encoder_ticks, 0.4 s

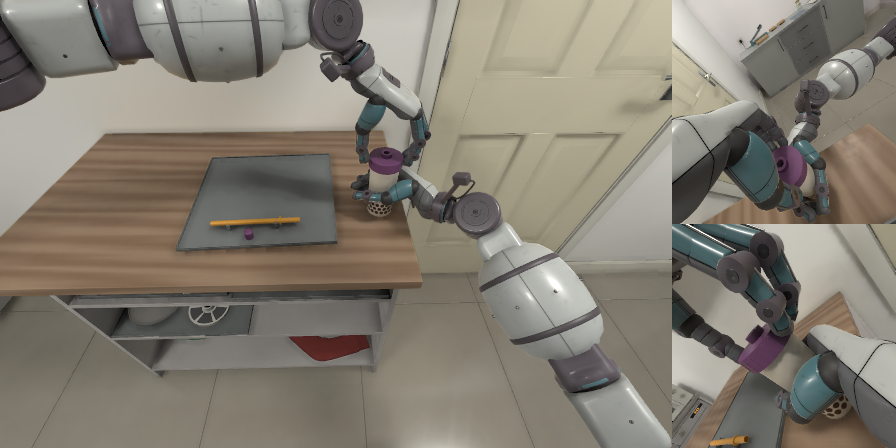R joints 68 22 -42 94 90 -41 37, 735 158 56, -35 91 -21, 94 35 -4, 0, tips 22 44 150, 30 68 151, 6 58 148. L joints 131 48 -98 99 110 -54 -24, 750 108 153, -1 1 -100, -34 94 1, 67, tips 23 -13 153, 31 -100 155, 6 -101 154. Torso joints 376. Camera 230 28 487, 65 24 -72, 34 -94 0
2817,2294,1565,3116,3067,1586,2466,0,22,44,150,30,68,151,6,58,148,3538,2592,929,3179,3301,1435,1779,67,23,-13,153,31,-100,155,6,-101,154,376

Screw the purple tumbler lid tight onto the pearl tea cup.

2817,2293,1566,3118,3067,1588,2468,0,26,70,140,29,54,147,6,58,148,3621,2605,833,3289,3004,1499,2342,76,22,-10,153,30,-106,155,6,-106,154,374
